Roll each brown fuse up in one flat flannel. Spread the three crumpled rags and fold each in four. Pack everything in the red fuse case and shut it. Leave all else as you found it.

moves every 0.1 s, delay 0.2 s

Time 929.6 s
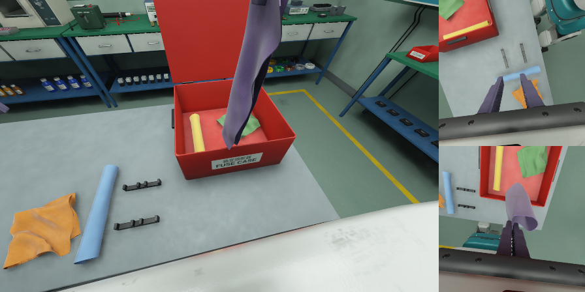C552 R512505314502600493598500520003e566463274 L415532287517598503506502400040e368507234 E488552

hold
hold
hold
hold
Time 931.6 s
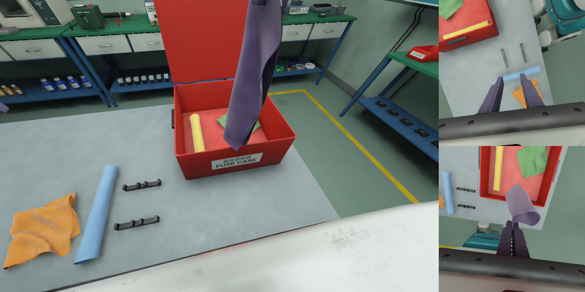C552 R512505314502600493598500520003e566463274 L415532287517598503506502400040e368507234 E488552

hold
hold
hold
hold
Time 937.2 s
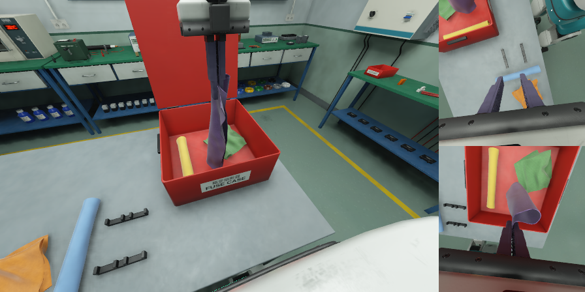C545 R497541337503599490595500530003e554480298 L410535277517598505516502401040e368510218 E482545

hold
hold
hold
R501506501
R503512501
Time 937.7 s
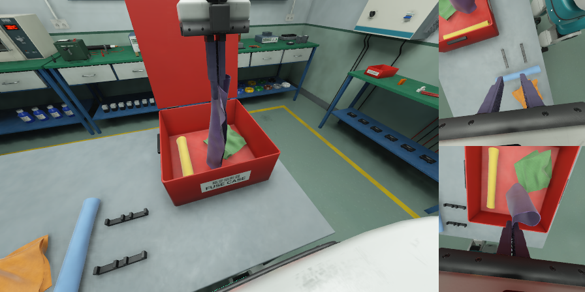C545 R497541337503599490595500530003e554480298 L410535277517598505516502401040e368510218 E482545

R504515501e508507507
R505516501e510510509
R507516502e510508507
R509515503e510506505
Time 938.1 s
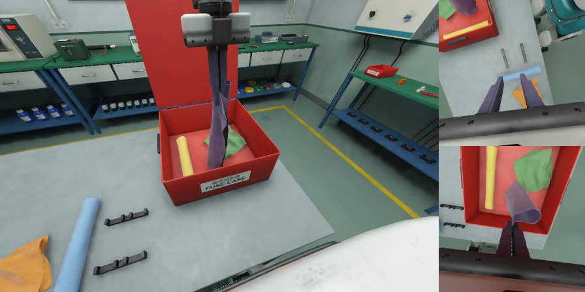C545 R498547338503599490595500530003e557482300 L410535277517598505516502401040e368510218 E482545

R512514504
R513514504
R514515504e514509506
R515517505e516513508
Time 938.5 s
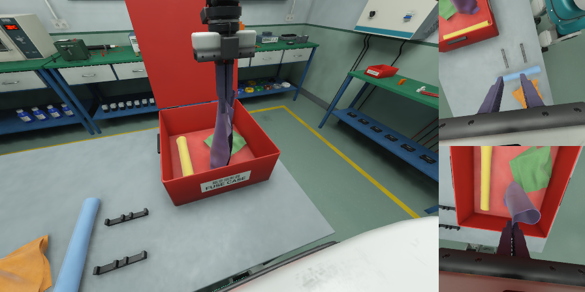C545 R503554339503599490595500530003e562485302 L410535277517598505516502401040e368510218 E482545

R516518506e516511506
R516517505
R517517505
R518518505e516512504
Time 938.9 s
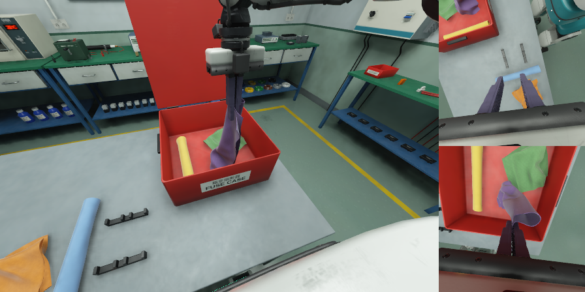C545 R510561341503599490595500530003e569489305 L410535277517598505516502401040e368510218 E482545

R518519506e517517506
R517518506e515515505
R516517505
R515516505
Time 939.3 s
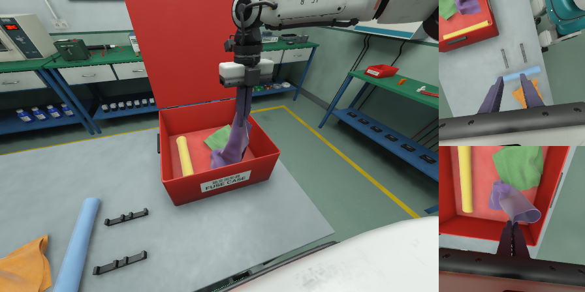C545 R518569344503599490595500530003e576495306 L410534277517598505516502401040e368510218 E482545

R515517505
R514517504
R512515504e511514503
R510512503e510514503
